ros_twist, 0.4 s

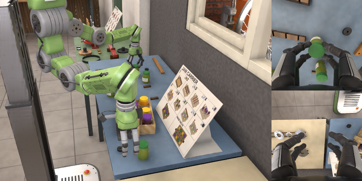R 296 -568 240, 0 0 -100, 0 100 0, 66, tips 18 -41 147, 18 41 147, -18 41 147, -18 -41 147. L 573 437 77, 0 0 -100, 99 17 0, 26, tips 19 20 146, 18 -22 146, -18 -21 146, -18 21 145. Base. Camera 157 -1266 841, 21 85 -48, 97 -24 -1

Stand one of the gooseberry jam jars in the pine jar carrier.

right_twist: {linear: {x: 0.000, y: 0.001, z: 0.000}, angular: {x: 0.00, y: 0.00, z: 0.00}}
right_gripper: {position: 0.066}
right_thumb: {thumb_x: 0.000, thumb_y: 0.000, thumb_z: 0.000}
right_index: {index_x: 0.000, index_y: 0.000, index_z: 0.000}
right_middle: {middle_x: 0.000, middle_y: 0.000, middle_z: 0.000}
right_ring: {ring_x: 0.000, ring_y: 0.000, ring_z: 0.000}
left_twist: {linear: {x: 0.000, y: 0.000, z: 0.057}, angular: {x: 0.00, y: 0.00, z: 0.00}}
left_gripper: {position: 0.011}
left_thumb: {thumb_x: -0.001, thumb_y: 0.012, thumb_z: 0.006}
left_index: {index_x: 0.000, index_y: -0.019, index_z: 0.012}
left_middle: {middle_x: 0.000, middle_y: -0.019, middle_z: 0.013}
left_ring: {ring_x: 0.000, ring_y: 0.017, ring_z: 0.010}
cmd_vel: {linear: {x: 0.000, y: 0.000}, angular: {z: 0.000}}
